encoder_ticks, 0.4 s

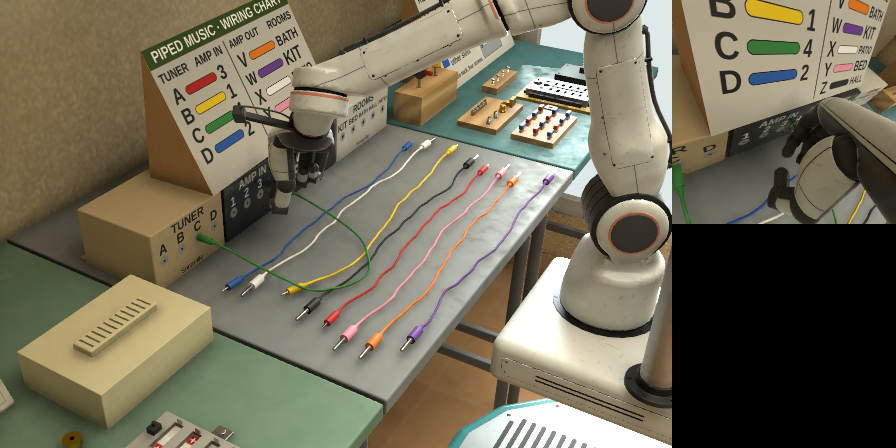R joints -28 9 110 -57 62 89, 604 170 69, 11 16 -98, 62 -78 -6, 7, tips 24 46 154, 25 87 157, 9 62 105, -14 58 92, -30 56 84. Torso joints 317. Base. Camera -146 1181 800, 45 -73 -52, -85 -53 0
1732,2146,3298,1398,2748,3063,7,24,46,154,25,87,157,9,62,105,-14,58,92,-30,56,84,317,0,0,2048

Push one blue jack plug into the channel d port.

1745,2110,3350,1568,2540,2802,7,24,47,155,25,87,157,9,62,106,-14,58,93,-30,56,84,317,0,0,2048
